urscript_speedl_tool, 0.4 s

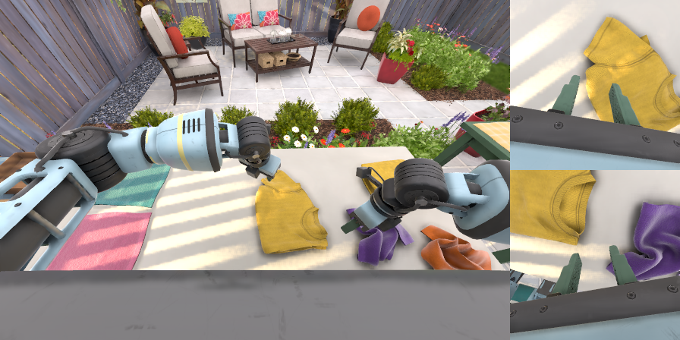R 270 469 180, -14 99 1, 86 11 50, 42. L 25 451 342, 14 96 26, 85 1 -52, 45. Base. Head 0 52. Camera 1362, 0 78 62, 100 0 0

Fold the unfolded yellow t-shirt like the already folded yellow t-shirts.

speedl(in_tool([0.017, -0.024, 0.077, -0.16, -0.04, 0.61]), a=5) # right
rq_move(157) # right
speedl(in_tool([0.118, 0.061, 0.125, 0.22, 0.14, -0.59]), a=5) # left
rq_move(152) # left
set_base([0.000, 0.000, 0.000])
set_head([0.00, 0.00])
